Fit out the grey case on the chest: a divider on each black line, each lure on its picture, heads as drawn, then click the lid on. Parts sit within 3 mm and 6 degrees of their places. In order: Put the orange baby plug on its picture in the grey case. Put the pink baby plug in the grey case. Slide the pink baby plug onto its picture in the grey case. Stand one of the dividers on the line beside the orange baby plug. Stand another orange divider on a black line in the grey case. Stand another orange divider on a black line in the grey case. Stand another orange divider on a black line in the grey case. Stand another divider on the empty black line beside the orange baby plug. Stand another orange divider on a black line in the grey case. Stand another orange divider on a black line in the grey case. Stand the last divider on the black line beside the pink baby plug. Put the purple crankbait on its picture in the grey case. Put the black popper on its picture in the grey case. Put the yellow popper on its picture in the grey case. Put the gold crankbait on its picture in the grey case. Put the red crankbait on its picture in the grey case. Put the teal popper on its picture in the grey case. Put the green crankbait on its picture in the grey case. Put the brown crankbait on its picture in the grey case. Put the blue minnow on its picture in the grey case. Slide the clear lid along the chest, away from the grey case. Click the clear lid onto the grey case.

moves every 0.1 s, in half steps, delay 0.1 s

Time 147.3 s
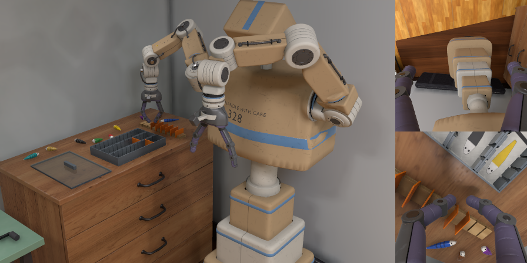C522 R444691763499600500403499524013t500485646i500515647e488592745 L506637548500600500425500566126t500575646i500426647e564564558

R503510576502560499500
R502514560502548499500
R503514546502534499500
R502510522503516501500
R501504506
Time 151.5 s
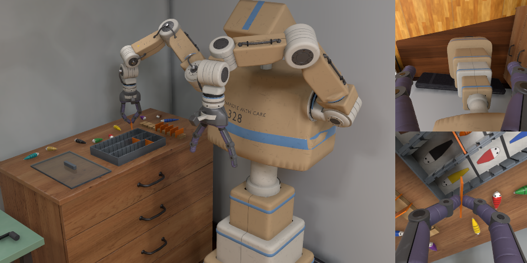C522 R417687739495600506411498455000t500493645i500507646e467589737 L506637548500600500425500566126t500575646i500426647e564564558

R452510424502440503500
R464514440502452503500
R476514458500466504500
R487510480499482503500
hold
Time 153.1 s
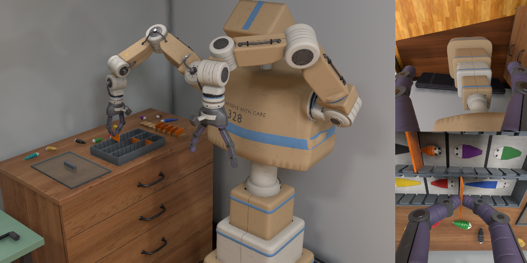C522 R407693724492600503435497424000t500493645i500507646e457594733 L506637548500600500425500566126t500575646i500426647e564564558

R498510504491500489500
R501510502
R503506501
hold
hold
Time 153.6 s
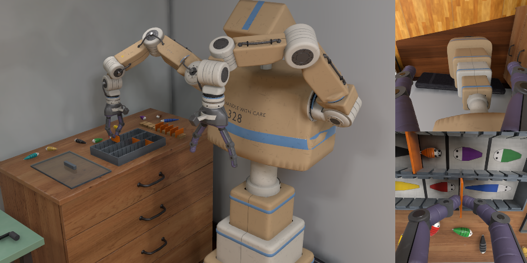C522 R407695725498600497435497424000t500493645i500507646e455596732 L506637548500600500425500566126t500575646i500426647e564564558

R503512501
R503522501
R503524501
R502522499501500502500
R503518501
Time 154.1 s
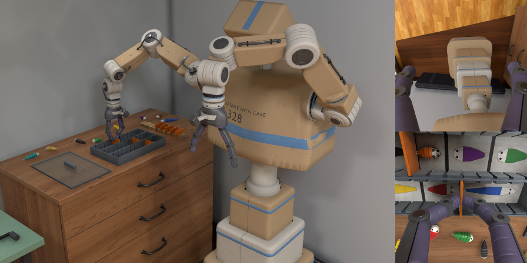C522 R407700725498600498435497424000t500493645i500507646e454598732 L506637548500600500425500566126t500575646i500426647e564564558

R503512501
R503506501
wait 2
Rt500512495i500483492
R503498501t500504498i500494497
R503496501t500499500i500501500
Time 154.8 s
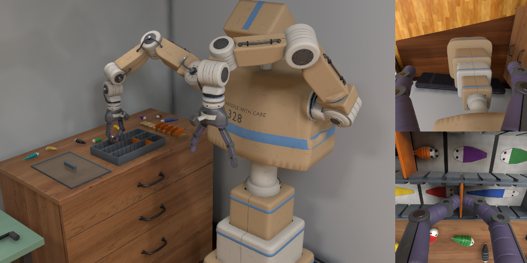C522 R407701725498600498435497424000t500493646i500507646e453599732 L506637548500600500425500566126t500575646i500426647e564564558

R502494499t500497500i500503500
R502490499t500495500i500504500
R503482501t500493500i500506500
R503472501t500495500
R507464503500502500500
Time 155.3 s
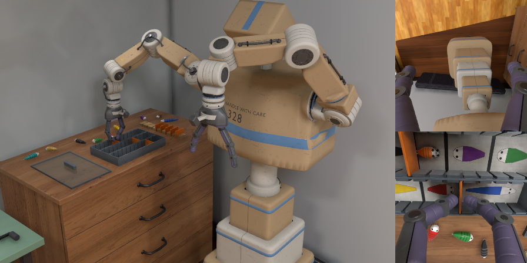C522 R407697725497600498435497424011t500485646i500513647e455597732 L506637548500600500425500566126t500575646i500426647e564564558

R518470517500514500500
R532478536500530500500
R548484555499548498500
R561488568499562498500
R571492576502568499500
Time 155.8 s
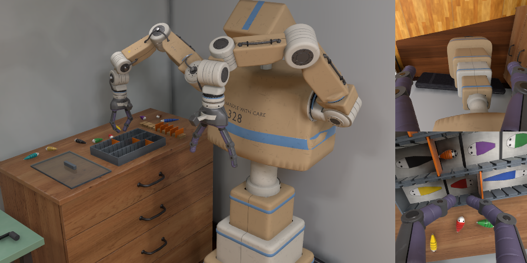C522 R416691736498600499413497451013t500485646i500515647e465591737 L506637548500600500425500566126t500575646i500426647e564564558

R572496577502570499500
R573498582499572498500
R574500584499572498500
R574502584501572497500
R573506582501572497500
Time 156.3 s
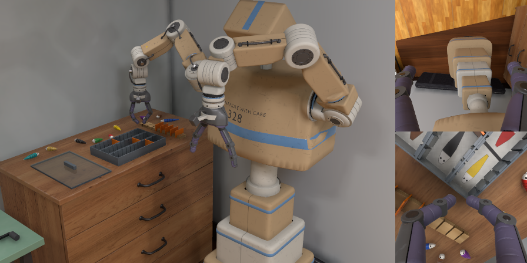C522 R438690761499600500403499524013t500485646i500515647e481590743 L506637548500600500425500566126t500575646i500426647e564564558

R568508575501566497500
R561510568500560500500
R551516555500548500500
R536518539502534499500
R519512519502518499500
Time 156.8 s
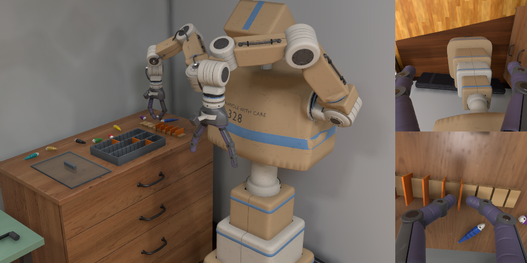C522 R450694775500600500422500563013t500485646i500515647e490596747 L506637548500600500425500566126t500575646i500426647e564564558

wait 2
R500500500
hold
R502502499
R502514499
R500528500
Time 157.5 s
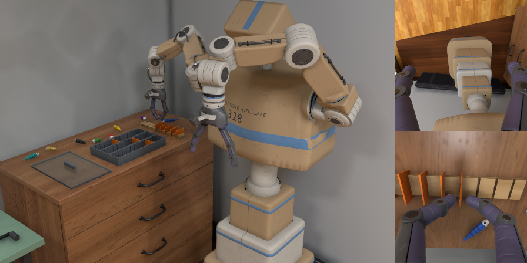C522 R451694776500600500424500565013t500485646i500515647e490597747 L506637548500600500425500566126t500575646i500426647e564564558

R500528500
R502520499
R502514499
R502508499
hold
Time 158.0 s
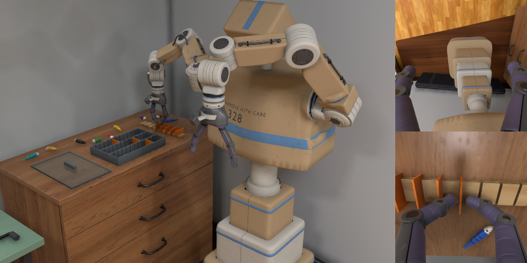C522 R451700776500600500424500564013t500485646i500515647e489600748 L506637548500600500425500566126t500575646i500426647e564564558

R503502501
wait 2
R502502499t500504500i500495500
R502504499
R502504499t500504500i500495500
Rt500504501i500495500
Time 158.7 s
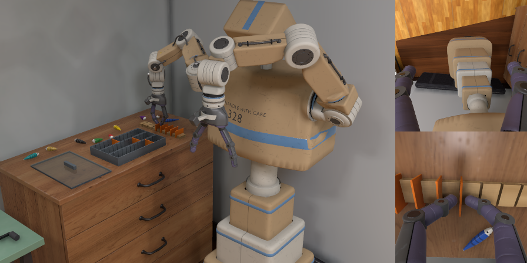C522 R451701776500600500424500564005t500488646i500511647e489601748 L506637548500600500425500566126t500575646i500426647e564564558

R502502499t500504501i500495500
Rt500505500i500495500
Rt500503498i500496498
Rt500508495i500487493
R503494501t500514493i500479488
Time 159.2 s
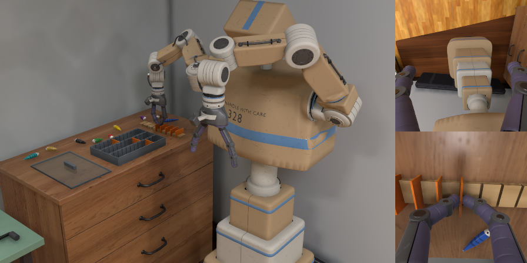C522 R451701776500600500424500564000t500492646i500507647e489601748 L506637548500600500425500566126t500575646i500426647e564564558

R503482501t500516492i500477487
R502460499i500478488
R501446497500498500500
R491454486500486500500
R477476472500470500500
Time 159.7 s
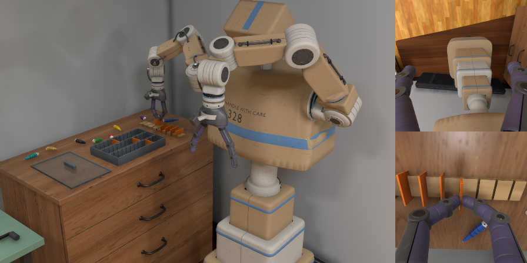C522 R451692775500600501422499563000t500493645i500506646e490594746 L506637548500600500425500566126t500575646i500426647e564564558

R466488457502452499500
R458492448504440500500
R453492444504434500500
R450494439504428500500
R450496439504428502500
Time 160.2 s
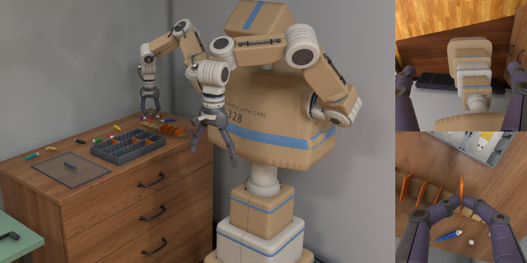C522 R439688762500600504401499515000t500493645i500506646e482588742 L506637548500600500425500566126t500575646i500426647e564564558

R452498438504430502500
R452500438504430502500
R452504438502430503500
R455506443502432503500
R458506448503438505500
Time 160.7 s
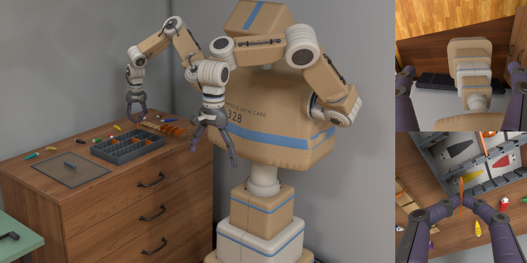C522 R425688745494600506413498450000t500493645i500506646e473586738 L506637548500600500425500566126t500575646i500426647e564564558

R467510459500452504500
R477512472499466503500
R489508486499482503500
hold
hold
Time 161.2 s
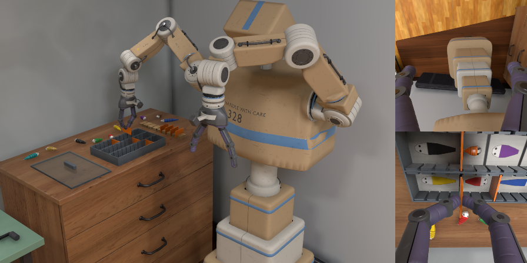C522 R418690737490599504435497424000t500493645i500506646e469587737 L506637548500600500425500566126t500575646i500426647e564564558

R503500501500500500500
R502502499
R503508498
R504512500502498499500
R503512501
